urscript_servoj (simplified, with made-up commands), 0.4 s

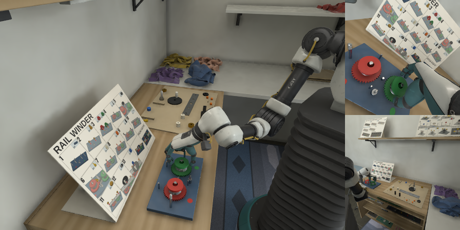R joints 26 7 86 -23 -88 49, 534 -363 56, -1 -1 -100, 58 -82 0, 63, tips 15 8 124, 24 85 125, 6 85 126, -10 41 63, -21 40 57. Torso joints 345. Base. Camera 958 50 642, -57 -62 -54, -74 67 0
servoj([0.4533, 0.1251, 1.5096, -0.3998, -1.5277, 0.8573])
rq_move(89)
set_thumb([0.015, 0.008, 0.124])
set_index([0.024, 0.085, 0.125])
set_middle([0.006, 0.085, 0.126])
set_ring([-0.010, 0.041, 0.063])
set_little([-0.021, 0.040, 0.057])
set_torso([0.345])
set_base([0.000, 0.000, 0.0000])

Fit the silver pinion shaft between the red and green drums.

servoj([0.4861, 0.1327, 1.5679, -0.3864, -1.6068, 0.8235])
rq_move(97)
set_thumb([0.015, 0.011, 0.124])
set_index([0.024, 0.083, 0.125])
set_middle([0.006, 0.083, 0.126])
set_ring([-0.010, 0.041, 0.066])
set_little([-0.021, 0.039, 0.059])
set_base([0.000, 0.000, 0.0001])
